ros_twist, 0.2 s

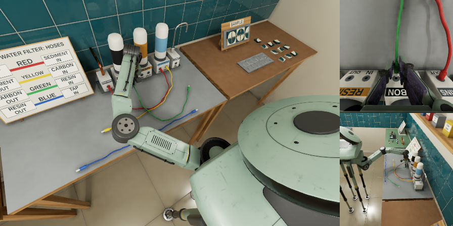R 831 68 909, 17 0 -99, -1 100 0, 14. Base. Camera 195 289 1616, 42 -36 -83, -52 -84 11

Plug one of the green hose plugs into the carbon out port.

twist: {linear: {x: 0.026, y: -0.003, z: -0.001}, angular: {x: 0.00, y: 0.00, z: 0.00}}
gripper: {position: 0.000}
cmd_vel: {linear: {x: 0.000, y: 0.000}, angular: {z: 0.00}}
